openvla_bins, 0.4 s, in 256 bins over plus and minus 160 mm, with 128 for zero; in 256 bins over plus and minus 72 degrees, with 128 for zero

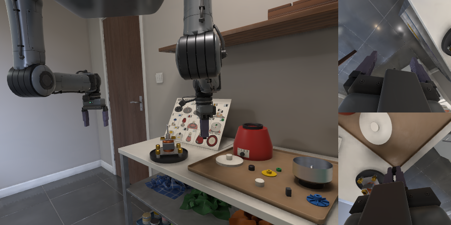R 147 88 824, 5 99 14, 5 13 -99, 11. L -358 55 975, 5 99 14, 98 -2 -20, 94. Base. Camera 365, -5 -99 -14

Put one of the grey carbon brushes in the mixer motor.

73 104 171 128 128 128 21 128 128 128 128 128 128 255 128 128 128
